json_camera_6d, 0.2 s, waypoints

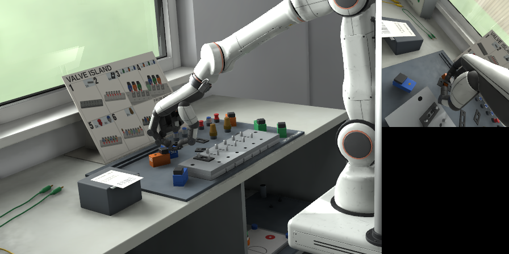R -46 59 1826, 6 95 30, -97 -2 25, 10, tips 24 45 154, 25 88 156, 9 64 89, -14 61 80, -31 60 72. Base. Camera 656, -8 -95 -29
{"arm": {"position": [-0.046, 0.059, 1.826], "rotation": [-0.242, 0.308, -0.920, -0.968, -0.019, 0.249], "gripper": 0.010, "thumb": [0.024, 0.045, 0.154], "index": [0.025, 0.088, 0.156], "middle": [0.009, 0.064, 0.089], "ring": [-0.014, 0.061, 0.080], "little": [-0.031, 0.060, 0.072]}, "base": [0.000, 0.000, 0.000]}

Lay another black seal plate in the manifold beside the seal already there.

{"arm": {"position": [-0.031, 0.058, 1.828], "rotation": [-0.080, 0.297, -0.951, -0.995, 0.035, 0.094], "gripper": 0.000, "thumb": [0.025, 0.050, 0.153], "index": [0.025, 0.083, 0.154], "middle": [0.009, 0.064, 0.089], "ring": [-0.014, 0.060, 0.080], "little": [-0.031, 0.060, 0.073]}, "base": [0.000, 0.000, 0.000]}
